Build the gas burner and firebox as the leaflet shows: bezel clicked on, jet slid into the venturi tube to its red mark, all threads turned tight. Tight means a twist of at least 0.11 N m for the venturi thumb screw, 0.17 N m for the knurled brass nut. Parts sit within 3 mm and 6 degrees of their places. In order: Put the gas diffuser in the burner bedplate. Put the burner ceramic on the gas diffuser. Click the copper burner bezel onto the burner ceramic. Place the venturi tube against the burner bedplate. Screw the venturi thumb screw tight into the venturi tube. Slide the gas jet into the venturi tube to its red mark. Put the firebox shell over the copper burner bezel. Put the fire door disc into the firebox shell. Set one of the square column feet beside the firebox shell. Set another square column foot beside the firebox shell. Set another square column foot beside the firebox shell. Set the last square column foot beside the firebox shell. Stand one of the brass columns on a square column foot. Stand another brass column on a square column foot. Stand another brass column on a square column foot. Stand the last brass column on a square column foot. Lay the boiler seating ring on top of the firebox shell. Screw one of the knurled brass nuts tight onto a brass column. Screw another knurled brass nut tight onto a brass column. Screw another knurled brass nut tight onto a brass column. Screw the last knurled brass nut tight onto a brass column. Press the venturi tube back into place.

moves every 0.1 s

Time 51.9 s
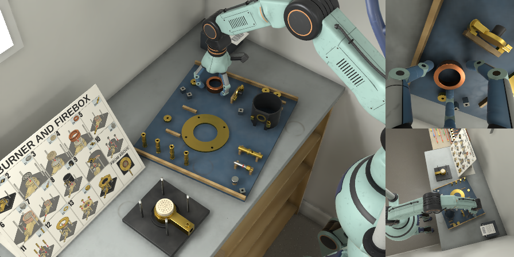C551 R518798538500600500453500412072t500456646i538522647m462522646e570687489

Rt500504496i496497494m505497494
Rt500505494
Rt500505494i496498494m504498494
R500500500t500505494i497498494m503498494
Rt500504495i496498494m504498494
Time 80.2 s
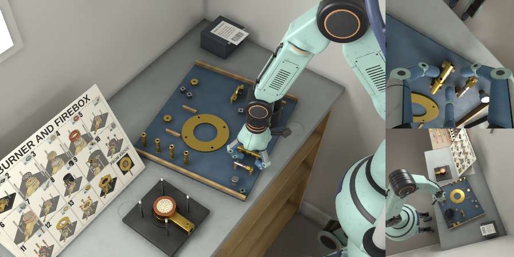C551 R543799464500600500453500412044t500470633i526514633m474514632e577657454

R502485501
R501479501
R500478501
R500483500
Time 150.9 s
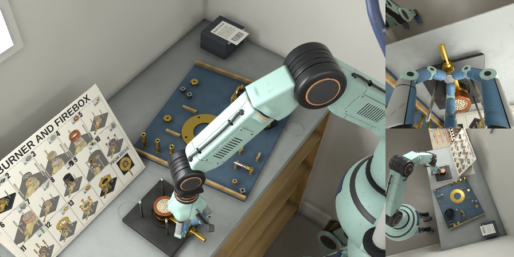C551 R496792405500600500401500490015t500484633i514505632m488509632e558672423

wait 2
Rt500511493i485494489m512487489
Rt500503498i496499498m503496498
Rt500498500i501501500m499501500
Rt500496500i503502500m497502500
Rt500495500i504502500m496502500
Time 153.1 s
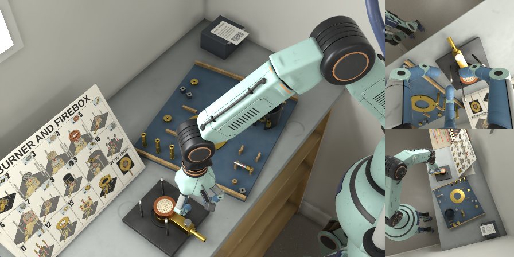C551 R503771413500600500403500522041t500471633i524514633m475514632e570660427

R536489539500548500500
R536495540500550500500
R535498539500551499500
R536500539500552499500
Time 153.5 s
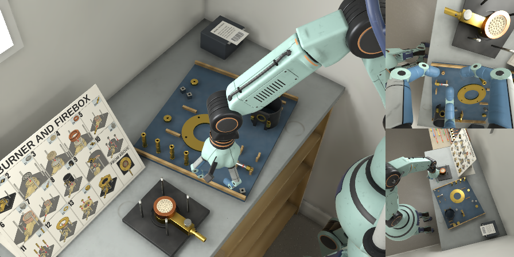C551 R519769430500600499447501584043t500471633i525515633m474515632e582650436

R535503539500551499500
R535507539501550500500
R535512539501550500500
R532521536500546499500
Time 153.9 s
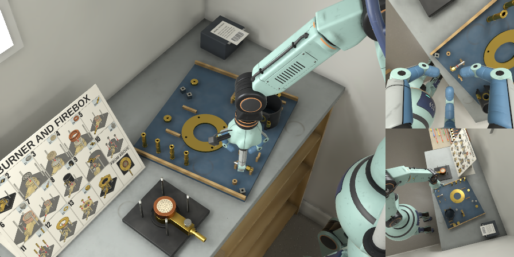C551 R534773447499600499520501598043t500471633i525515633m474515632e592646442

R527528530500539499500
R518530520501523500500
R510529510501508500500
R505523504
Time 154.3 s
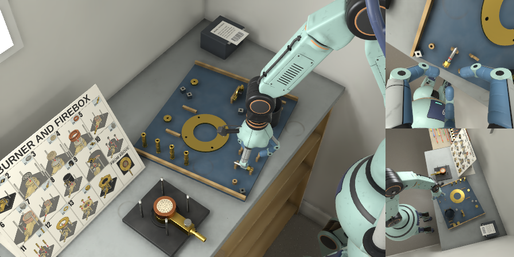C551 R542786455500600499548500588043t500471633i525515633m474515632e587649447

R502514502
R500506501
R500502500
hold
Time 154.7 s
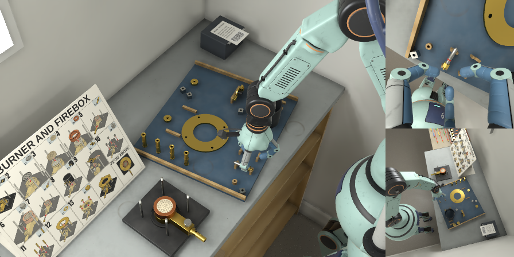C551 R542789455500600500547500588043t500471633i525515633m474515632e584651448

hold
hold
R499507500
R498515500
R498521500
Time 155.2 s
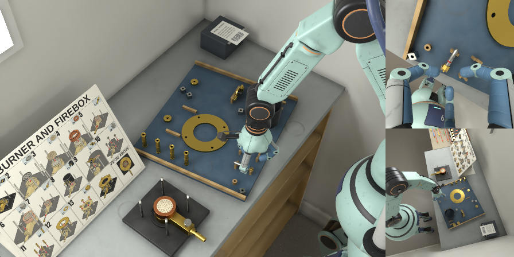C551 R541792455500600500547500588043t500471633i525515633m474515632e581653449

R500522500
R501518500
R500511500
R500505500
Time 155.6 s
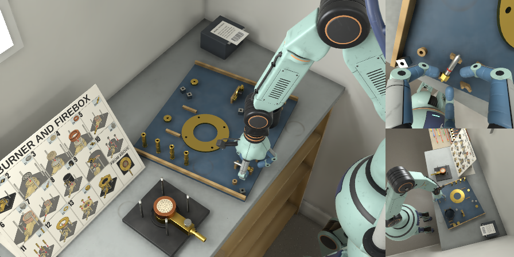C551 R541800455500600500547500588043t500471633i525515633m474515632e575657450

hold
hold
Rt500506500i496497500m504498500
hold
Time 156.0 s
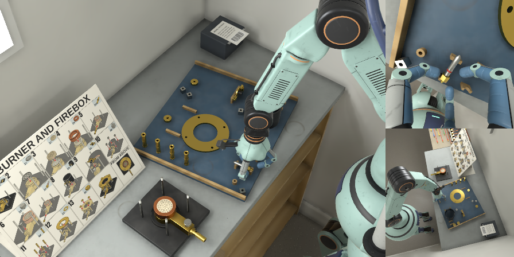C551 R541800455500600500547500588038t500474633i524514633m476514633e575658450

Rt500505500i496497500m504498500
Rt500501500i496497500m504498500
Rt500498500i496498500m504498500
Ri495498500m504498500
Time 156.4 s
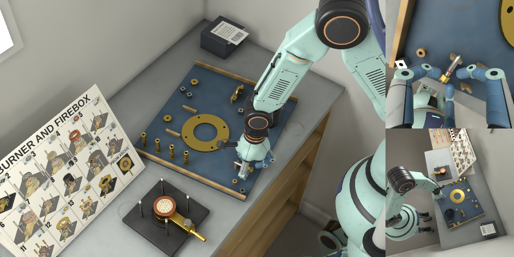C551 R541800455500600500547500588030t500475633i519511633m481511633e575658450

Ri495498500m504498500
Ri496497500m504497500
Ri496497500m504497500
Ri496497500m504497500
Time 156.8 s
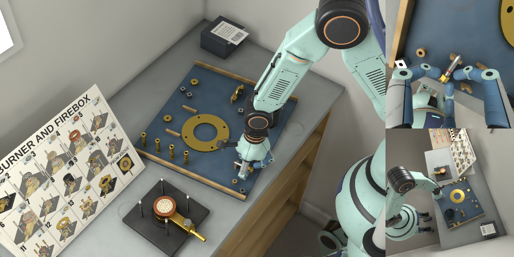C551 R541800455500600500547500588023t500474633i514508633m485508633e575658450

Ri495498500m504498500
Ri495498500m505498500
Ri495497500m505498500
Ri495497500m504497500
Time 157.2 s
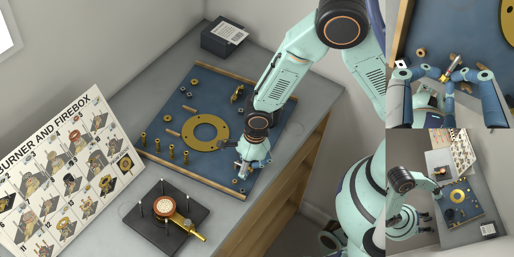C551 R541800455500600500547500588016t500474633i508505633m490506633e575658450

Ri495497500m504497500
Ri500500499m505497500
hold
Rt500507498i495497496m504497496
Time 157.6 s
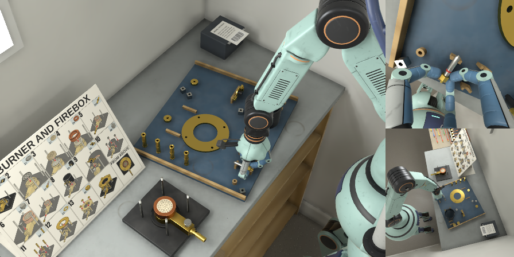C551 R541800455500600500547500588013t500474633i508505633m494505634e575658450

Rt500511496i489493493m508495492
Rt500513494i485491488m512492488
hold
Rt500512494i486491489m513492489
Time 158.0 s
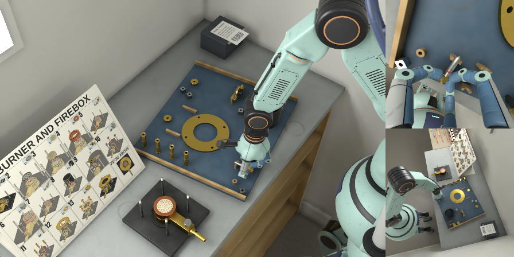C551 R541800455500600500547500588008t500478632i505503632m494504632e575658450

hold
hold
R500498500
R500496500
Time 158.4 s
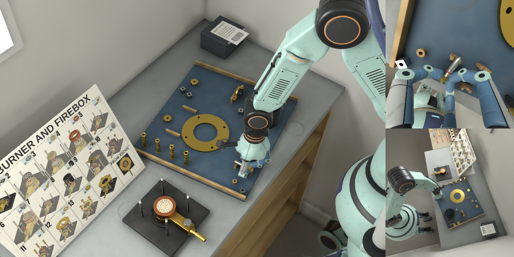C551 R541799455500600500547500588007t500479633i505503632m495504632e575657450

R500490500
R500484498
R499476494
R496469487500501500500
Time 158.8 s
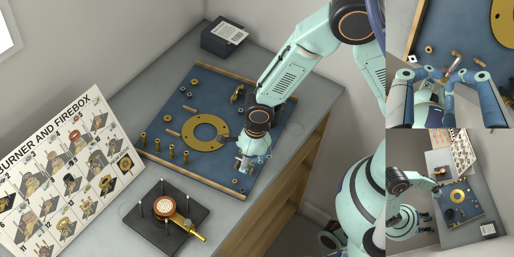C551 R541793454500600500547500588006t500479633i505504632m494502632e580653448

R491470473500503500500
R487474459500504500500
R484482450500504499500
R483489447499504499500
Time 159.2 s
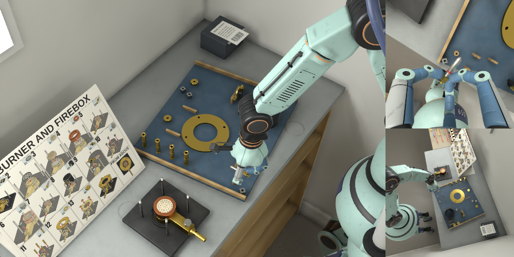C551 R536781438500600501552499585006t500479633i505504632m494503632e586648439

R483495445499504500500
R483499444499504500500
R483501443499504500500
R483503445499504500500
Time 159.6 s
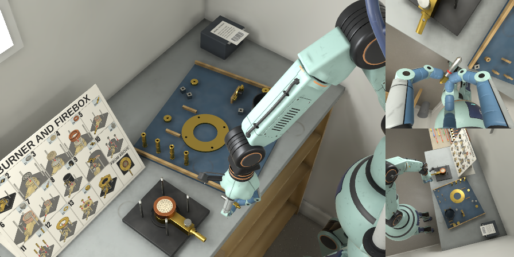C551 R527780411501600501558499582007t500479633i505504632m494503632e581651429

R483506445499504500500
R484511447498504500500
R488521460498503500500
R492529474499502500500
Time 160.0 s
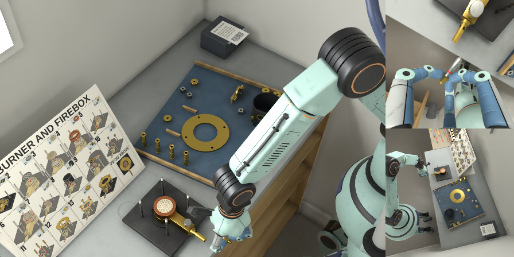C551 R521787391501600500562499579007t500479633i505504632m494503632e573658417

R495531488
R499528497
R500520500
R500513500
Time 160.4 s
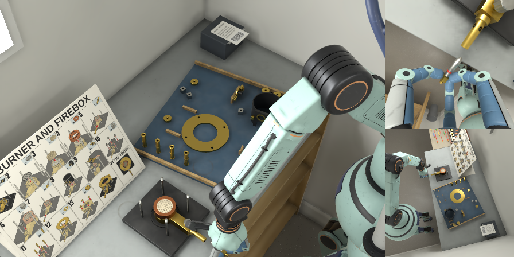C551 R521797389501600500562499578007t500479633i505504632m494503632e566665413

R500507500
hold
hold
hold
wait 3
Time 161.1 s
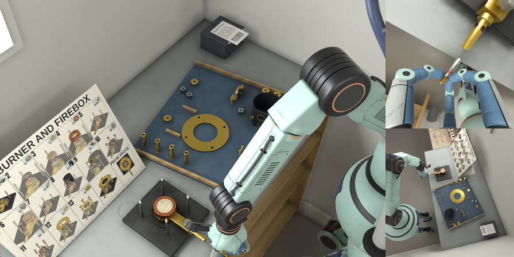C551 R521799389501600500562499578007t500479633i505504632m494503632e566666413

R500500501500498501500
R498501502501495502500
R497501503502493503500
R497501503503493503500
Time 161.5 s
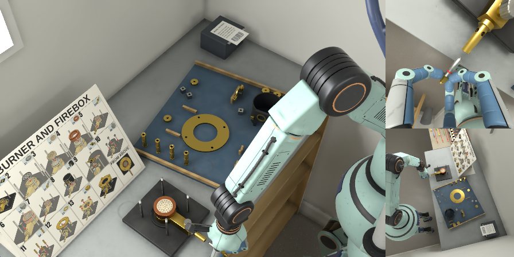C551 R520799390498600501557500582007t500479633i505504632m494503632e566666413

R498501503502495503500
R499501503
R498500503
R497500502
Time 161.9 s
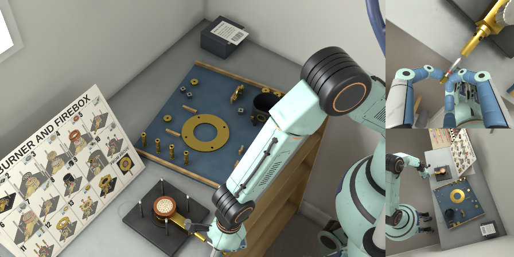C551 R519799391496600503553500585007t500479633i505504632m494503632e566666413

R496501502
R496501503
R497500503
R497500503
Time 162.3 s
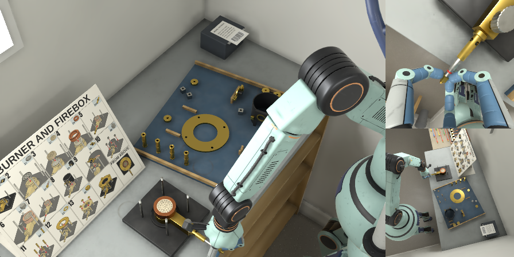C551 R517799392496600503553500585007t500479633i505504632m494503632e565667414

R496500503
R496500503
R496500503
R495500504
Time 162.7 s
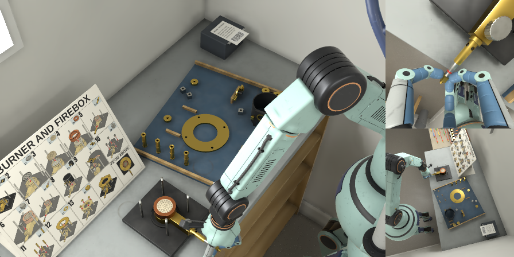C551 R515800394496600503553500585007t500479633i505504632m494503632e564667414

R495500504
R496500503
R496500503
R496500504
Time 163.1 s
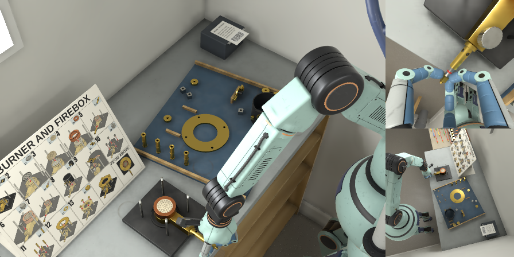C551 R513800395496600503553500585007t500479633i505504632m494503632e563668415

R496499503
R496499502
R497500502
R498500502
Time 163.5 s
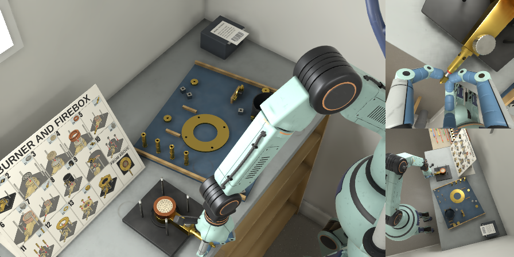C551 R512800396496600503553500585007t500479633i505504632m494503632e563668416

hold
hold
R500500500
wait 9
Rt500506497i493495495m507496495
Rt500499500i499500500m501500500
